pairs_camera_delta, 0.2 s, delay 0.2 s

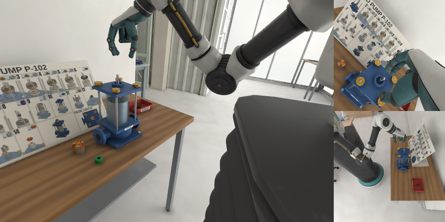R -141 -190 591, -10 90 42, -93 -24 29, 42, tips 15 19 124, 24 75 125, 6 76 125, -10 40 66, -21 39 59. Base. Camera 435, 10 -90 -42

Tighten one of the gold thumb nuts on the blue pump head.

position x=+12 y=-11 z=+12 rotation rx=+0.9 ry=-10.6 rz=-4.6 grip=-1 thumb thumb_x=+0 thumb_y=-1 thumb_z=+0 index index_x=+0 index_y=+1 index_z=+0 middle middle_x=+0 middle_y=+0 middle_z=+0 ring ring_x=+0 ring_y=+0 ring_z=+0 little little_x=+0 little_y=+0 little_z=+0 | base forward=+0 left=+0 turn_left=+0.0
